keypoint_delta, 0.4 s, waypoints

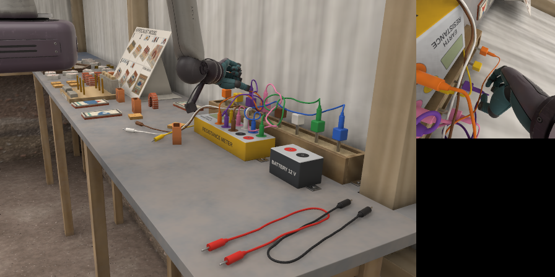R 115 213 1145, 91 31 27, -27 -5 96, 10, tips 18 30 107, 18 64 108, 6 44 73, -10 41 62, -22 40 57. Base. Camera 352, 0 31 95, 100 -1 0

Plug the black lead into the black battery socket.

R508421488462566414484568425t500499499i500501500m500500501r500500503l501500502 B500500500
